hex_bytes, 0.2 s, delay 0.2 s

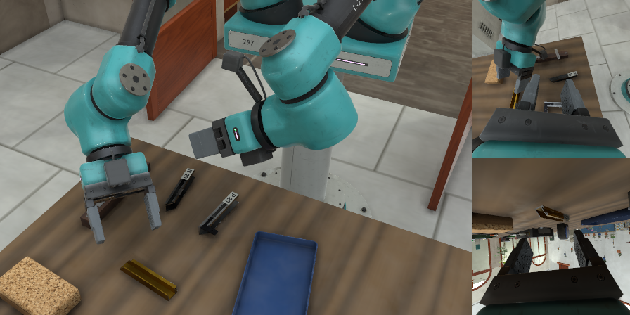R -159 556 517, 28 61 -74, 91 6 40, 72. L -39 469 612, -78 53 33, 56 35 75, 40. Camera 625, 0 63 77, 100 0 0

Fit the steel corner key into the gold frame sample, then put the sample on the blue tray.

7FE7F781680C7E482E3BE80080080080080080093B
